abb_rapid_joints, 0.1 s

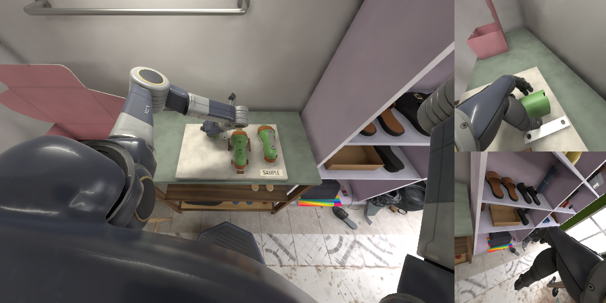R joints 3 112 72 124 -79 -107 -101, 283 -442 327, 9 4 -100, 92 -38 7, 96, tips 15 -12 123, 21 106 124, 4 106 125, -13 107 122, -28 104 102. L joints 27 83 -119 76 -120 93 -1, 539 290 60, 39 16 -91, 38 -92 0, 62, tips 15 -8 125, 24 -86 126, 6 -85 126, -10 -40 66, -21 -39 59. Torso joints 621. Base. Head 23 57. Camera 98 27 648, 49 21 -84, 40 -92 0
T_ROB_R: MoveAbsJ [3.3,111.9,72.2,124.2,-78.9,-106.6,-101.0], vmax, fine, tool0;
T_ROB_R: g_MoveTo 96.0;
T_ROB_R: Set_thumb [14.9,-12.0,123.1];
T_ROB_R: Set_index [21.1,105.6,124.2];
T_ROB_R: Set_middle [3.9,106.3,125.3];
T_ROB_R: Set_ring [-12.5,106.7,121.6];
T_ROB_R: Set_little [-28.1,104.4,102.2];
T_ROB_L: MoveAbsJ [27.2,82.6,-118.8,76.0,-120.3,93.3,-1.0], vmax, fine, tool0;
T_ROB_L: g_MoveTo 61.9;
T_ROB_L: Set_thumb [15.2,-8.3,124.5];
T_ROB_L: Set_index [23.9,-85.6,125.6];
T_ROB_L: Set_middle [6.4,-84.8,125.6];
T_ROB_L: Set_ring [-9.6,-40.1,65.7];
T_ROB_L: Set_little [-21.3,-38.8,59.2];
Set_torso [620.6];
Set_base [0.0,0.0,0.0];
Set_head [23.3,57.5];

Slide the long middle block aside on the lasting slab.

T_ROB_L: MoveAbsJ [26.7,81.8,-119.2,74.8,-120.6,92.5,-1.2], vmax, fine, tool0;
T_ROB_L: g_MoveTo 54.6;
T_ROB_L: Set_thumb [15.2,-12.3,124.5];
T_ROB_L: Set_index [23.9,-81.6,125.6];
T_ROB_L: Set_middle [6.4,-79.8,125.6];
T_ROB_L: Set_ring [-9.6,-40.1,65.3];
T_ROB_L: Set_little [-21.5,-38.8,58.6];
Set_base [-0.2,0.1,0.0];
Set_head [23.2,57.4];
